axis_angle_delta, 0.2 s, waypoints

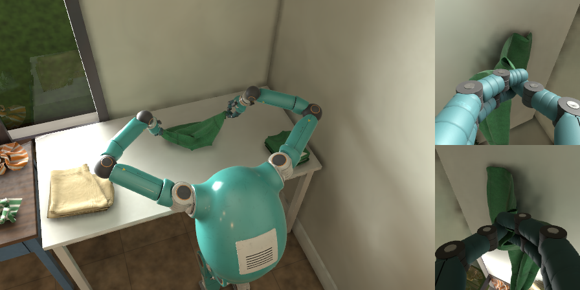R 545 -188 225, 42 30 -86, -90 4 -43, 0, tips 0 -8 145, 12 -3 144, -12 4 147. L 554 196 223, 41 -32 -86, 90 -3 44, 0, tips 0 12 143, 12 13 140, -12 3 144. Base. Camera -726 443 1608, 59 -27 -76, -37 -93 4

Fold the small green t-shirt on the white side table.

right position: -2.2 0.1 -1.0; rotation: -0.06 0.97 0.23 0.6; thumb: 0.0 2.6 -1.6; index: 0.0 -1.6 -1.0; middle: 0.0 -2.4 -1.3
left position: -2.2 0.0 -0.9; rotation: -0.25 -0.97 -0.05 1.4; thumb: 0.0 -1.9 -1.0; index: 0.0 0.7 -0.5; middle: 0.0 1.8 -1.1
base: 0.0 0.0 0.0
